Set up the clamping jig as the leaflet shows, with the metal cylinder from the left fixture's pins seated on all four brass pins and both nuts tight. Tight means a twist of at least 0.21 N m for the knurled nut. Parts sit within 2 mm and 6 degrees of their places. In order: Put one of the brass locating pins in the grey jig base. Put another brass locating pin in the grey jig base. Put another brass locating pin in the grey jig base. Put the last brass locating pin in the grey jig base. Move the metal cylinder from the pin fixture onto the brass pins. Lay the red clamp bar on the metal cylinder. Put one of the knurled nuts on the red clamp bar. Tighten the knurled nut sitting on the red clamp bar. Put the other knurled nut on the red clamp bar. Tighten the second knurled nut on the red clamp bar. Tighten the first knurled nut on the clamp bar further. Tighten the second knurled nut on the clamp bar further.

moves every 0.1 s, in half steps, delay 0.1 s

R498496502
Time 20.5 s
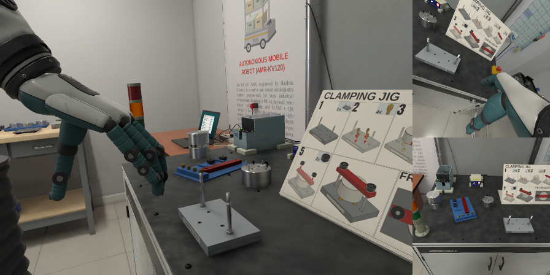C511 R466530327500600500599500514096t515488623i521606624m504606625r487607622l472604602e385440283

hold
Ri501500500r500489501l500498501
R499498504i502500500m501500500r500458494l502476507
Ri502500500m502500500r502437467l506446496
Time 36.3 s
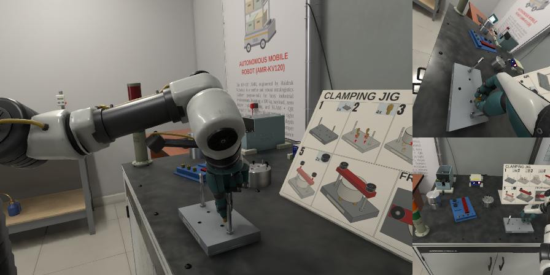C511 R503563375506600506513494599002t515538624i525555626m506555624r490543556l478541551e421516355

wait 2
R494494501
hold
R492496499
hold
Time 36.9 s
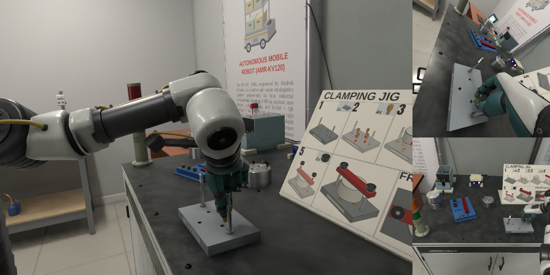C511 R503563375506600505513494599002t515538624i525555626m506555624r490543556l478541551e421517355

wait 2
Ri497490496
R491498502
R489500502
R488502500
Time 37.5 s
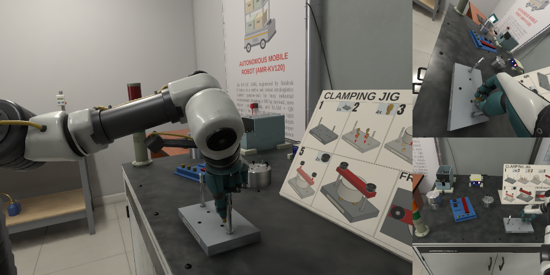C511 R503563375506600506513494599002t515538624i524556626m506555624r490543556l478541551e421517354

R490502500
R492504500
R494506501
R496506501
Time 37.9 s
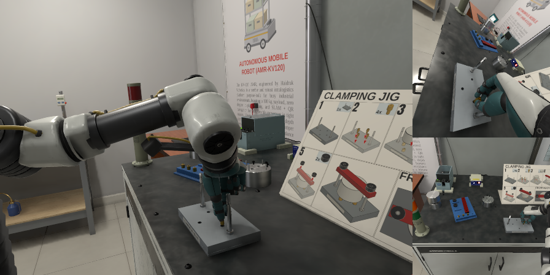C511 R502564374506600505513494599002t515538624i524556626m506555624r490543556l478541551e419519353

R496506501
R496504501
R496506501
R496506501
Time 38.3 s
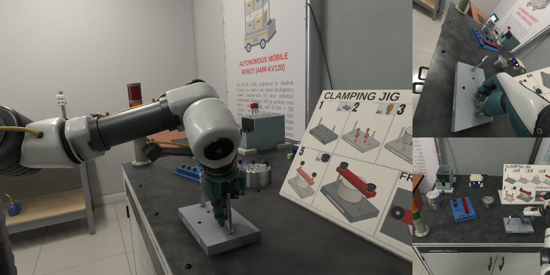C511 R502566374506600505513494599002t515538624i524556626m506555624r490543556l478541551e419519353

R496504501
hold
hold
hold
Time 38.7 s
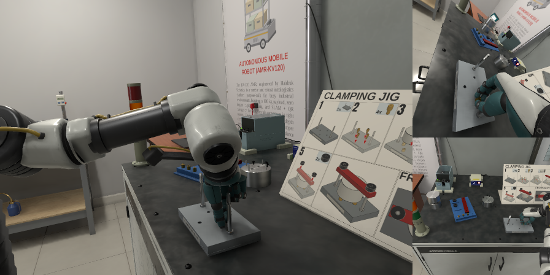C511 R502568374506600505513494599002t515538624i524555626m506555624r490543556l478541551e420519354

Rt500507498i498495498m500497499
Rt500501500i500499500m500499500
Rt500498500i500502500m500502500
Rt500496500i500504500m500504500
Rm500505500
Rm500503500
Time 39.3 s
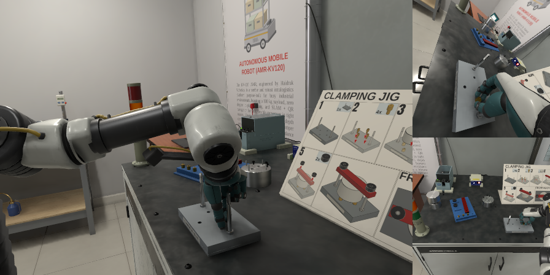C511 R502568375506600506513494599009t515534624i524559626m506558625r490543556l478541551e420519354

Ri500501500m500501500
Rt500499500
hold
Rt501498500
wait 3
R496484501
R493472503
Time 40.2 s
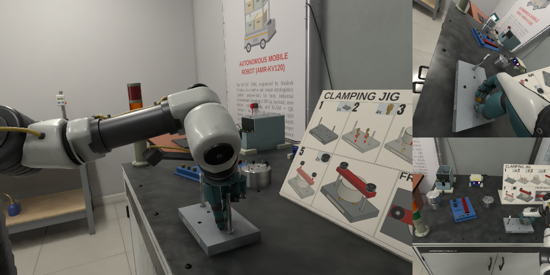C511 R502568375506600505513494599013t516532624i524560626m506560625r490543556l478541551e420519354

R490452510500502498500t499501500i500501500r500499502l500499501
R484438519498504498500m500501500r500499504l500499503
R477424538496508497500r500497505l501497504
R467418555496510497500r500499506l501499505
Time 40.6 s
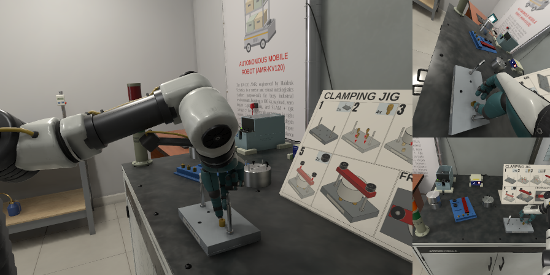C511 R501560376507600505514494599013t515533624i524561626m506560625r490542558l478541552e418520350

R460422572496512497500
R456430581494514497500t500499500i499500500m501500501r500501503l500500502
R455456587494516497500r500500502l500500502
R452482591494518497500r500500502
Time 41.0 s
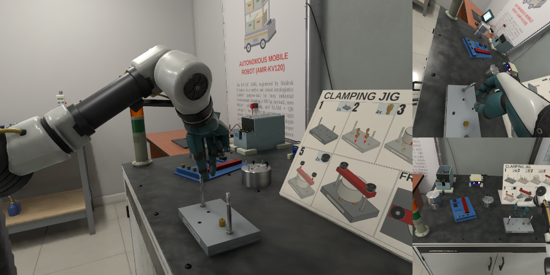C511 R495546389509600501522497598014t515533624i524561626m506561625r490541564l479539557e415525348

R453512587494516497500l500500502
R456532583494514497500
R459548576494514497500
R463552568494514497500
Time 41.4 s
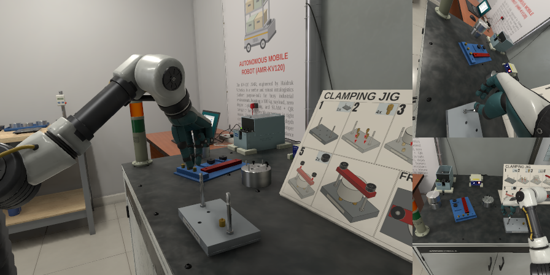C511 R487547406511599495532501595014t515532624i523561626m507561626r490541566l478539559e411535358

R470544553494510497500
R478532539496506497500
R488516520
hold
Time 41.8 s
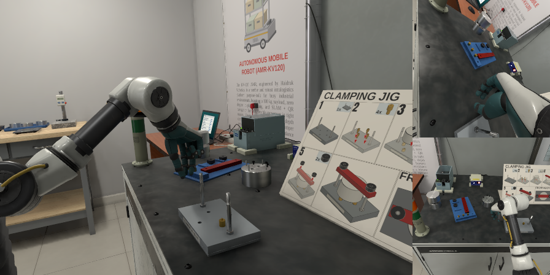C511 R481556417512599491539503592014t515532624i523561626m507561626r490541566l478539560e404544370

hold
hold
hold
hold
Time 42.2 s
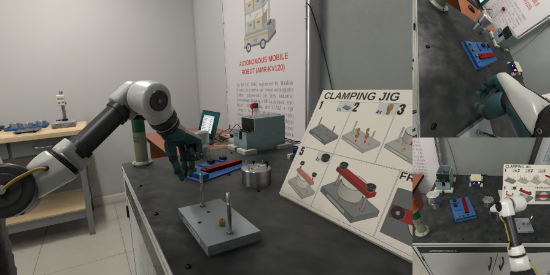C511 R481557418512599491540503592014t515532624i523561626m507561626r490541566l478539560e403545371

R498498502
R500498502
hold
hold
hold
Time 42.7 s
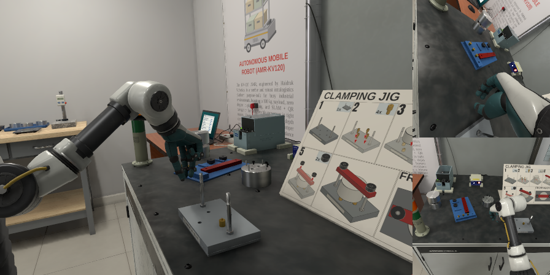C511 R481558418512599491540503592014t515532624i523561626m507561626r490541566l478539560e404545371

hold
B505506498
B512515493
B522527487
B530536483
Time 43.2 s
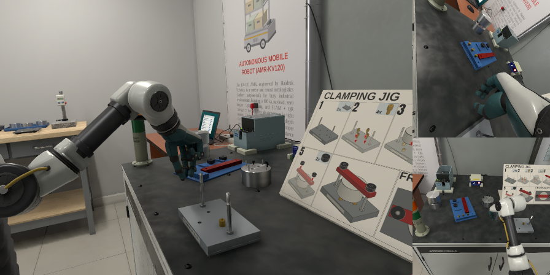C511 R481557419512599492541503591014t515532624i523561626m507561626r490541566l478539560e403545374

B537544480
B540548478
B542550477
B541549476
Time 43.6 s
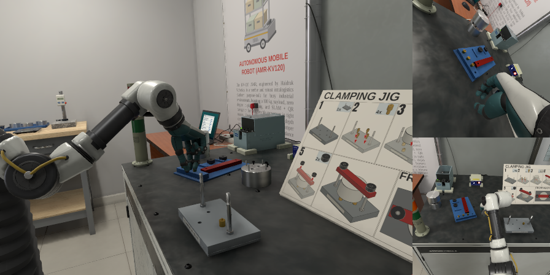C511 R484557435512599490546503589014t515532624i523561626m507561626r490541566l478539560e403545391

B538546478
B532539482
B526531486
B517520490
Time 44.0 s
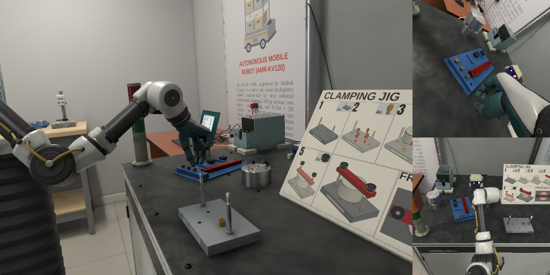C511 R488558448511599489551503586014t515532624i523561626m507561626r490541566l478539560e404545409

hold
hold
hold
R493500515504504501500m500501500 B500501500
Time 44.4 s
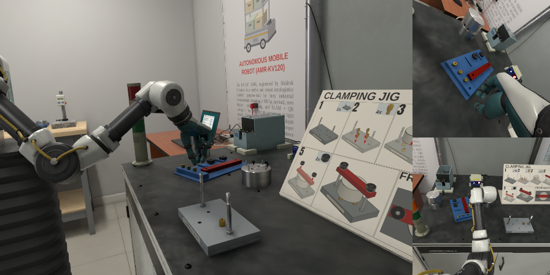C511 R488557450511599490552503585014t515532624i523561626m507561626r490541566l478539560e405545413

R490504543508506501500t500499500i500501500
R481508568514510503500
R477512567518510503500i500501500m500501500
R480516553516510503500
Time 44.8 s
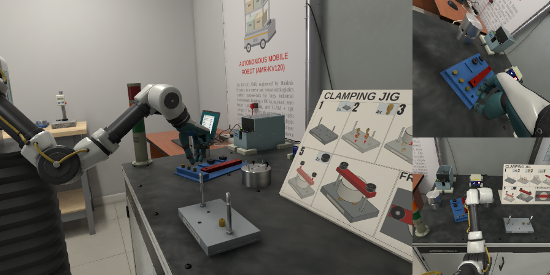C511 R486560461509600497557497582016t515531624i523562626m507562626r490541566l478539560e402548420

R485514536512508502500
R490508521
hold
R497496504
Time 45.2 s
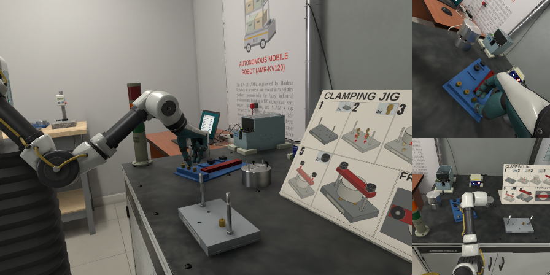C511 R484562465508600502560494580016t515531624i523562626m507563626r490541566l478539560e400550423

hold
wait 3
R498496498
hold
hold
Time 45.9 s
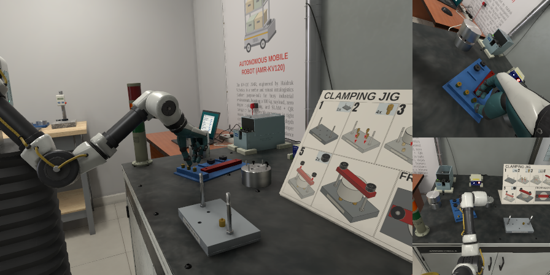C511 R484562465508600502560493580017t515531624i523562626m507563626r490541566l478539560e399550423

hold
R499502506
R500510510
R500518510
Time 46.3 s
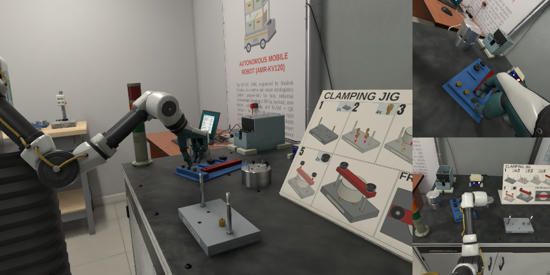C511 R484563466508600502560493580017t515531624i523562626m507563626r490541566l478539560e399550423

R499522504
R498520502
R496516501
R496508501
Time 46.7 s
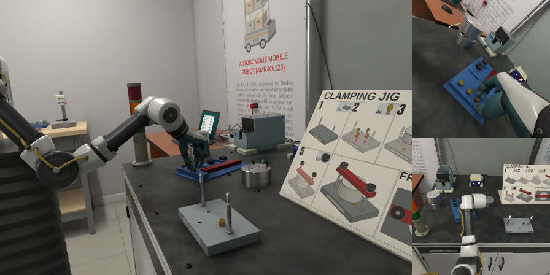C511 R485567466508600502560493580017t515531624i523562626m507563626r490541566l478539560e398551424

hold
hold
Rt500505500i500494500m500494500
hold
Ri500493499m500494499
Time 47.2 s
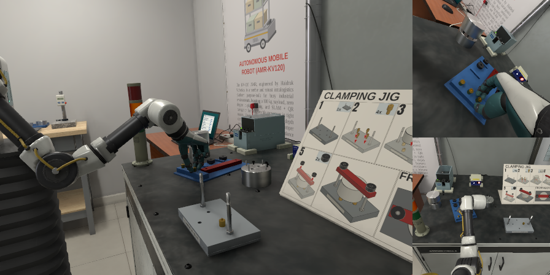C511 R485568467508600502560493580011t515533624i523559626m507560626r490541566l478539560e398551424

Rt500505500i500493499m500494499
Rt500501499i500499499m499498499
Rt501508498i499497499m499497499r500500499l500500499
Rt502514495i499495498m499495497r500500497l501500497
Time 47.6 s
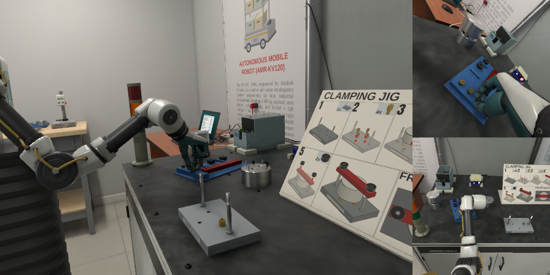C511 R485568467508600502560493580007t515534625i524555625m506556626r490541566l478539560e398551424

Rt502517494i499493497m500493496
R498498502r500500497l501501497
Rt501515495i498493498m500492497r500500497
Ri498493498l500500498
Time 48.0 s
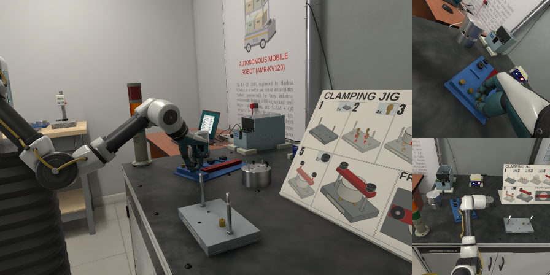C511 R484568466508600502560494580003t516537624i524554625m507556625r490541562l479540556e398551424

Rr499500497l500500498
hold
Rm499492496r500501497l500501498
R498492502
R498482500
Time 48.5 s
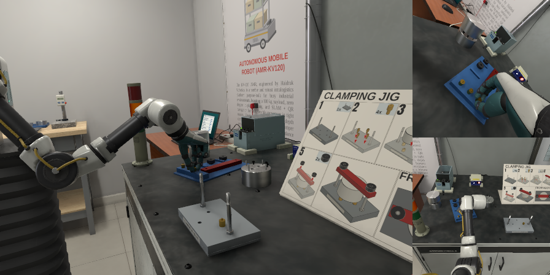C511 R485568466508600502560494580004t515536624i524554625m507556626r490541558l479540553e398551424

R499466494r500501498l500501498
R499452482
R501444460500498500500
R505446432500496500500
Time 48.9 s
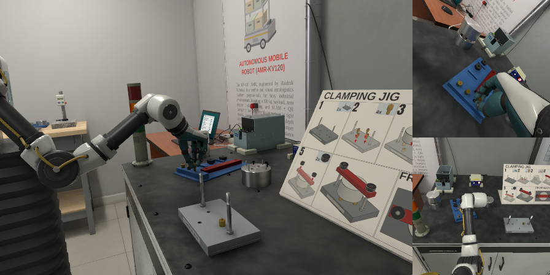C511 R485563465508600502560493580003t516537624i524554625m506556626r490542556l478541551e399550423

R507450410500494500500
R507454396500494500500
R509454390500494500500
R507458389500494500500
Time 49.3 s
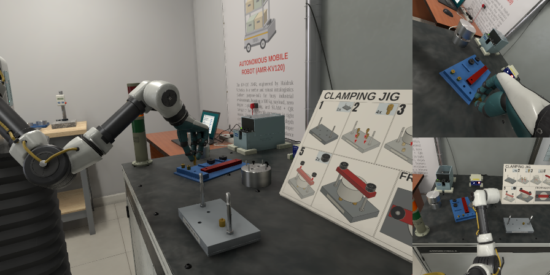C511 R486554449508600502557494582003t515537624i524554625m506556626r490542556l478542551e403543404

R506456391500492500500
R508458392500492500500
R509456390500494500500
R508458392500494500500
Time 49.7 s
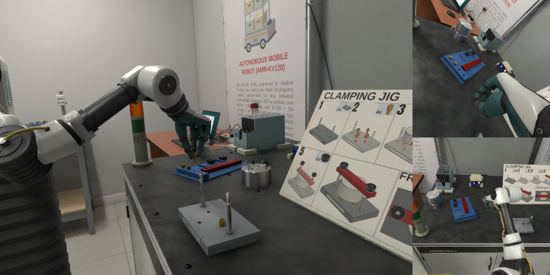C511 R487546427508600502553494585003t515537624i524554625m506556626r490542556l478542551e403528379

R508460392500494500500
R508468392500494500500
R507490398500494500500
R505520407500494500500
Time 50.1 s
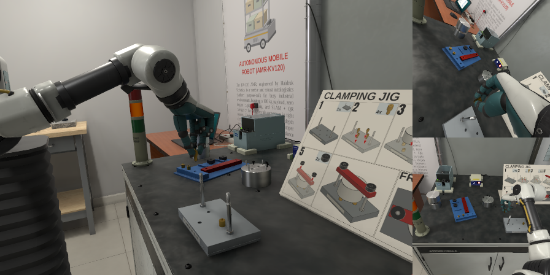C511 R489539405508600503550494587003t515537624i524554625m506556626r490542556l478542551e400511365

R505550418t500514495r499501500
R505570428500496502500
R504580438
R501578451498496500500
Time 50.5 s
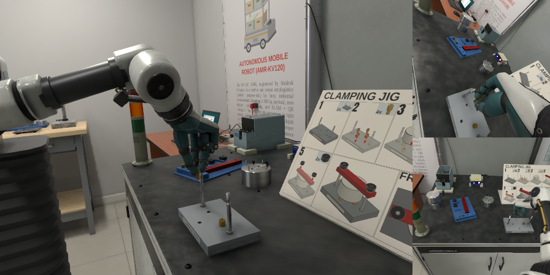C511 R490547388508600503547493588003t515537624i524554625m506556626r490543556l478542551e398508363

R499564463
R498548477498498500500
R498526489
R496510497
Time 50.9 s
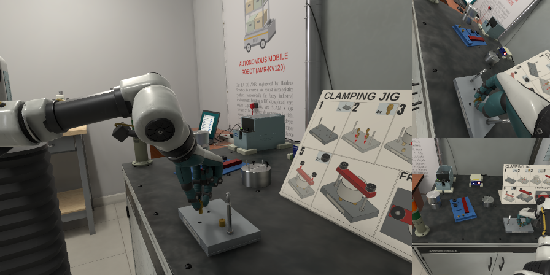C511 R491561380508600503545494589003t515537624i524554625m506556626r490543556l478542551e400513366

hold
hold
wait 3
R495496503
hold
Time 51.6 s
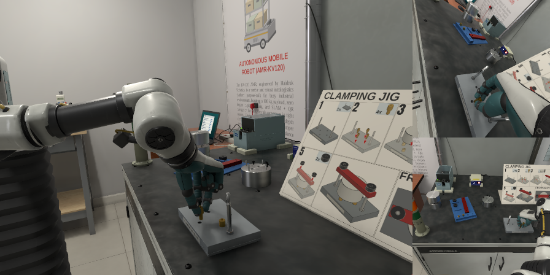C511 R491563379507600503545494589003t515537624i524554625m506556626r490543556l478542551e400514367

hold
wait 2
R493498503
R493502503
R491502502
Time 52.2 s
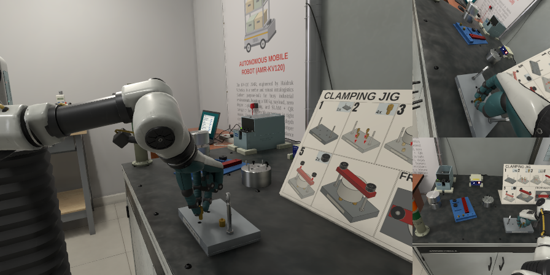C511 R491563379507600503545494589003t515537624i524554625m506556626r490543556l478542551e400514367

R493502503
R495504503
R496506501
R496506501
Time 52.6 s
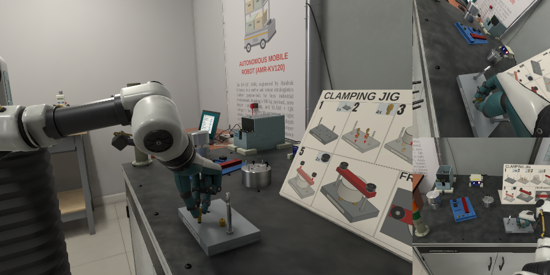C511 R490564380507600503545494589003t515537624i524554625m506556626r490543556l478542551e399514366

R496506501
R497506504
R498506502
R498506502
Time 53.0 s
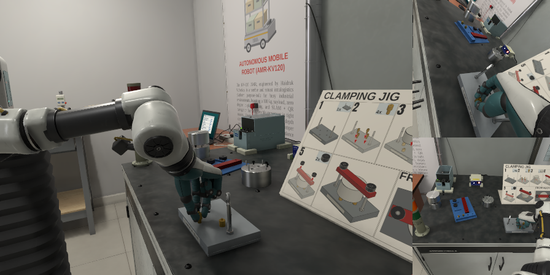C511 R490566380507600503545494589003t515537624i524554625m506556626r490543556l478542551e399515367

R496504501
hold
hold
hold
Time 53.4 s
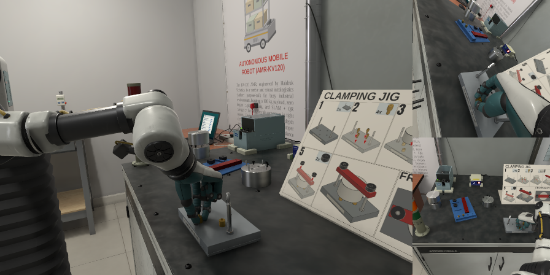C511 R490568380507600503545494589003t515537624i524554625m506556626r490543556l478542551e400516367

Rt500507498i499496499m500496498
Rt500501500i500499500m500499500
Rt500498500i500502500m500502500
Rt500496500i500504500m500504500
Ri500504500
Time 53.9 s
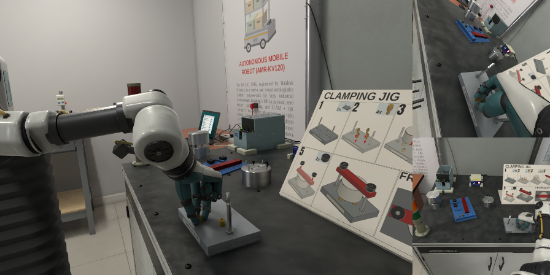C511 R490568380507600503545494589006t515535624i524555626m507557626r490543556l478542551e399516367

Ri500503500
Rm500501500
hold
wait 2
R497486504
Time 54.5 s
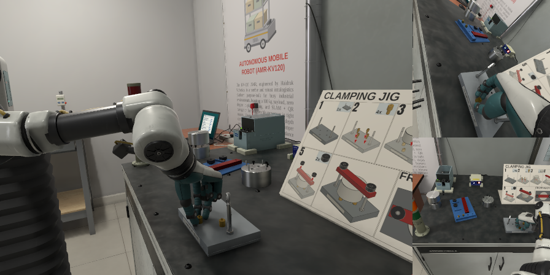C511 R490568379507600503545494589013t515532624i524559626m507561626r490543556l478542551e399516367

R497472504
R496452509t500501500i500502500m500501500r500499502l500499502
R493438517500502500500r500499504l500499503
R490420533500504500500r501497505l501498506
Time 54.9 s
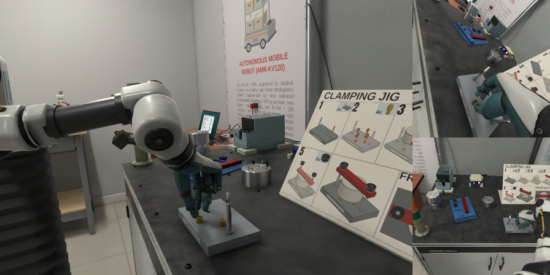C511 R490562381507600503545494589013t515532624i524560625m507561626r490542557l478541552e399514366

R489412549500506500500t500499500r500499506l500500504
R488418565502506498500t500499500l500500502
R485430579502508498500r500501503l500500502
R483458590502510500500i499500500r500500502
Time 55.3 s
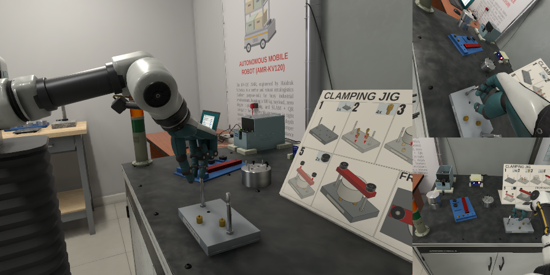C511 R489547390508600503548494587014t515532624i524561626m507561626r490541564l478540556e396505360

R483484601500512500500r500500502
R484508609500512500500l501500501
R483516613500512500500i500501500
R482520617502512500500l501500501
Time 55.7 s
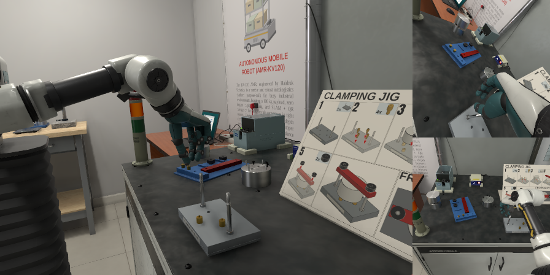C511 R486545410508600502555494583014t515532624i523561626m507561626r490541566l479540558e396509361

R482520615500512500500
R482520617500512498500l500499501
R482520617500512498500t500499500m500501499
R482520617500512500500
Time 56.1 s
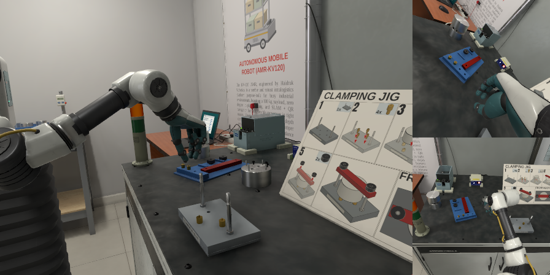C511 R484549433508600502562493578015t515532624i524562626m507562626r490541566l479539559e399531378

R482522615500512500500
R481522614498512500500
R481522610498512500500
R482524605500512500500
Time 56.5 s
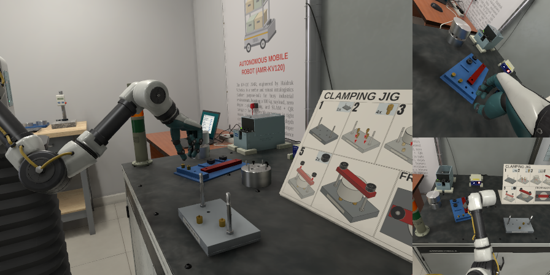C511 R481554455508600501568494573016t515531624i524562626m507562625r490541566l479539560e399548408

R485528591500510500500
R488528565
R490524541498504498500
R495516517
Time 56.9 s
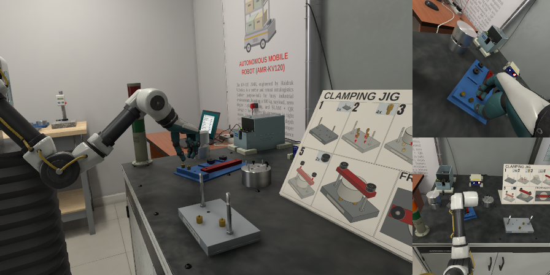C511 R479560472508600501572494569016t515531624i524562626m507562625r490541566l479539560e395553432

hold
hold
hold
hold
hold
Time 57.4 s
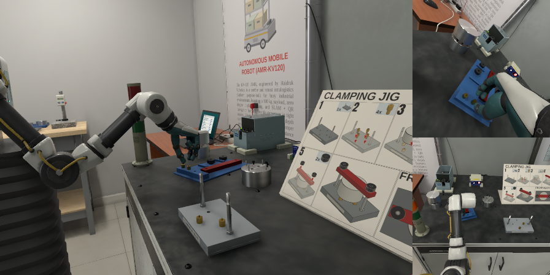C511 R479562473508600501573494568016t515531624i524562626m507562625r490541566l479539560e393554435

R498504502
R500512500
R500522500
R498522500500500500500
R498520502
